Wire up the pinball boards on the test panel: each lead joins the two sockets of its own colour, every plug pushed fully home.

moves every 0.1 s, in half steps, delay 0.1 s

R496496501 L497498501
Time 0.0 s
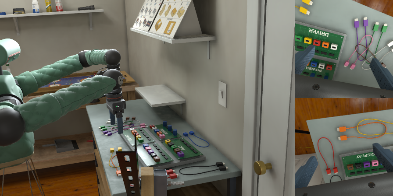C517 R461637591500600500463500593110e387591489 L449631700500600500463500593110e387593809

R496494501 L497494501
R496484499e504478506 L496484501e506494494
R496472499e505464504 L496472501e506480494
R496460501e507452505 L496462501e506468494
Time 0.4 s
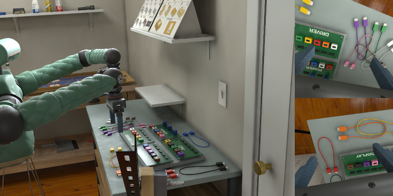C517 R461634591500600500463500593110e387588489 L449628700500600500463500593110e387590809

R496452501e506446506 L495452502e506464494
R496448501e504444508 L497448503e506464494
R496452501e504446506 L499452502e507466492
R496460501e506452506 L497462501e509470493
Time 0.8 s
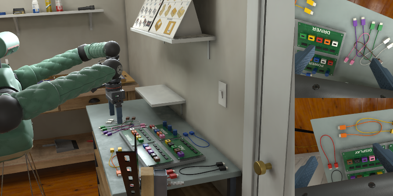C517 R461624591500600500463500593110e387579489 L449618700500600500463500593110e387581809

R496462499e507454505 L497464501e508470495
R496456499e506448506 L497456501e506464494
R496458501e506448506 L496458501e506466494
R496456501e506448506 L496458501e506466494
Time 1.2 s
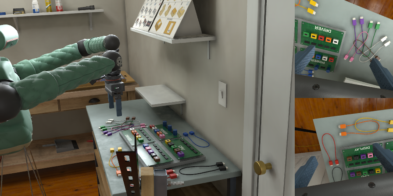C517 R461617591500600500463500593110e387573489 L449611700500600500463500593110e387574809

R496458501e506450506 L496460501e508466495
R496458501e506448506 L497458501e508466495
R496456501e506448506 L497456501e508466495
R496456501e506448506 L497456501e506464494
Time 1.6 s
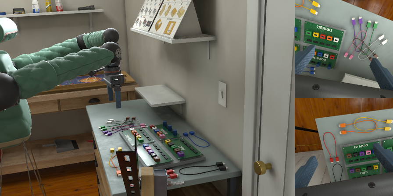C517 R461608591500600500463500593110e387564489 L449602700500600500463500593110e387566809

R496458501e506450506 L496458501e506468494
R496464501e506452506 L495464502e508472495
R496460499e506450506 L497460501e508468495
R496460499e507450505 L497460501e508466495
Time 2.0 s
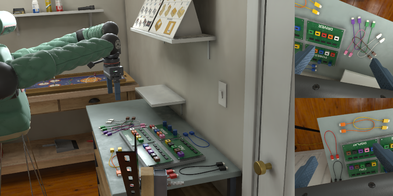C517 R461600591500600500463500593110e387555489 L449594700500600500463500593110e387557809

R496468501e507454505 L496470501e508472495
R496482501e507468505 L495482502e508486495
hold
L497496501
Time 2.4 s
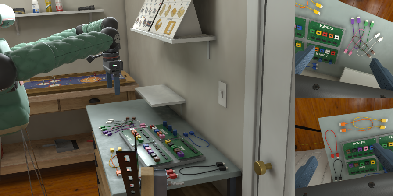C517 R461595591500600500463500593110e387549489 L449589700500600500463500593110e387550809

hold
R494494500
hold
B500499500
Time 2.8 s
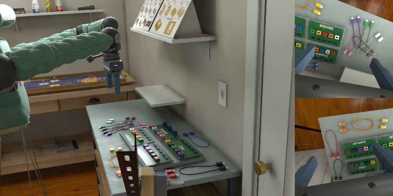C517 R461595591500600500463500593110e387549489 L449589700500600500463500593110e387550809

B500494499
B500487499
B501481498
B501475497
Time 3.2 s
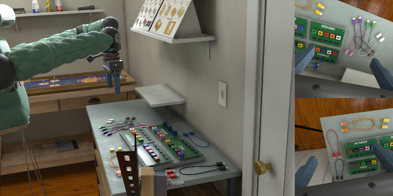C517 R462594587500600500463500593110e388550486 L450588697500600500463500593110e389550806

B501468496
B501463496
B502459496
B502456495
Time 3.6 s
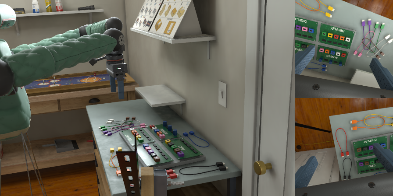C517 R469595569500600500465500593110e392550468 L458589678500600500464500593110e398550788

B501454495
B501453495
B501454495
B502455494
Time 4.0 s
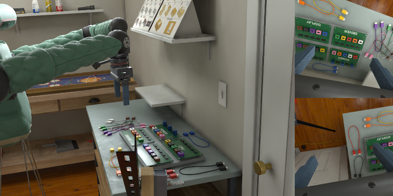C517 R475595548500600500466500594110e397549448 L466589657500600500466500594110e408550768

B502459495
B501462496
B501466496
B501472497
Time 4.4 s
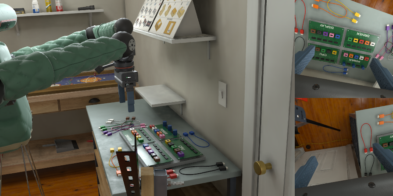C517 R480595531500600500467500594110e401548435 L472589642500600500467500594110e414550756

B501478498
B500485498
B500492499
hold
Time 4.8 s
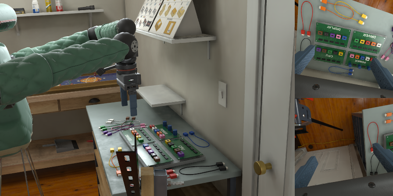C517 R482595522500600500468500595110e403548425 L476589632500600500468500595110e418550745

hold
hold
hold
hold
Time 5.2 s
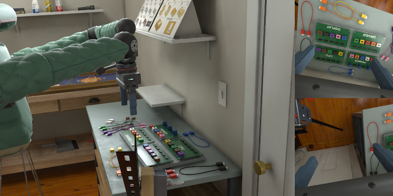C517 R482595523500600500468500595110e403549424 L475588633500600500468500595110e419550745

R498498495
hold
hold
hold
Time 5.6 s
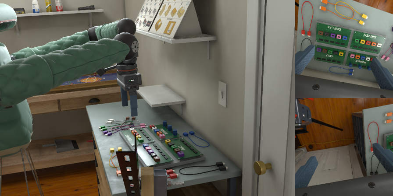C517 R483595522500600500468500595110e403549424 L476588632500600500468500595110e419550745

hold
R496498499
R497500497
R498500495
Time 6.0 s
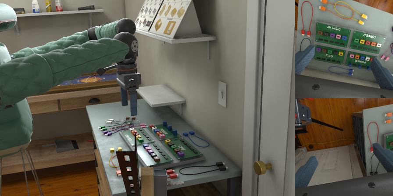C517 R482595523500600500468500595110e403549424 L475588633500600500468500595110e419550745

R495500496502500501500
R495502496e502496501
R495504496502500501500e503494503
R495502496503500499500e500500500
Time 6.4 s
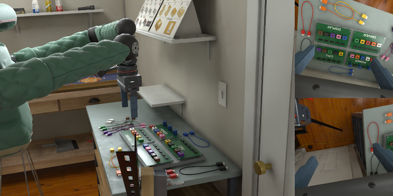C517 R483596521499600501468499595110e403551424 L476588632500600500468500595110e419550745

R496504494503500499500e500502500
R496506494502500501500e503506499
R496510492504500501500e501508498
R496510492504500501500
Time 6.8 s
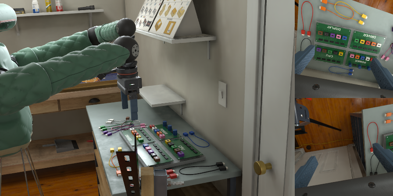C517 R483598520499600504468496595110e402556422 L475588633500600500468500595110e419550745

R496510494504500501500
R495512496504498501500
R494512498504498501500
R494514498504498499500e509536499
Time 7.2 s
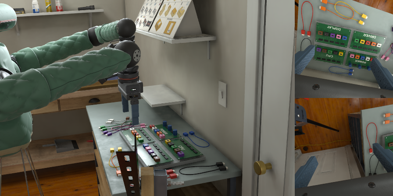C517 R483601520498600507467493594110e401558422 L475589633500600500468500595110e419550745

R497516501504498499500e515550499
R499516502504498501500e518556498
R499518504506496502500e523564502
R499516508506494500500e525570502
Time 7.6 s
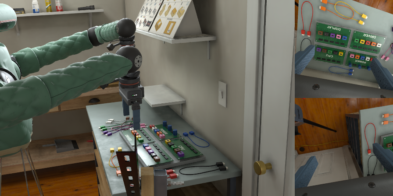C517 R484606520497599511465489593110e401564421 L475589633500600500468500595110e419550745

R500516513504494499500e528570504
R500518517504494501500e530568506 L496498501
R501518520506494502500e533566510
R501516520506494502500e530568511
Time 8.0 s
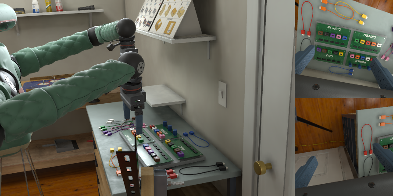C517 R485610523495599514461485591110e404570421 L475589632500600500468500595110e419550745

R503516522504494499500e534566512 Le507506492
R504516525504492499500e538564514
R503516533504490499500e544562518
R504514536504490499500e545556523
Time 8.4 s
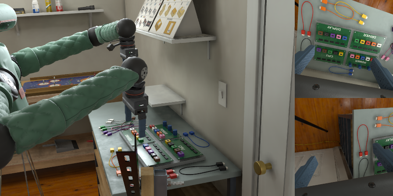C517 R486614528494598518457482588110e408578423 L475589632500600500468500595110e419550745

R504512536503490499500e543548522
R504512537502490501500e546540525
R504508542502488501500e548532526
R504506542503488499500e546530527
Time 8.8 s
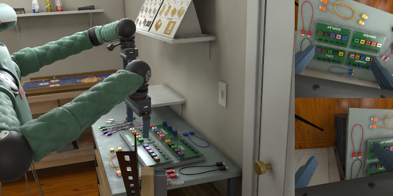C517 R488617536492598519450480584110e416586426 L476589633500600500468500595110e419550745

R504504542501488498500e546528527
R502506541501488498500e547518530
R504502542501488498500e548516532
R503500546501488498500e548516532
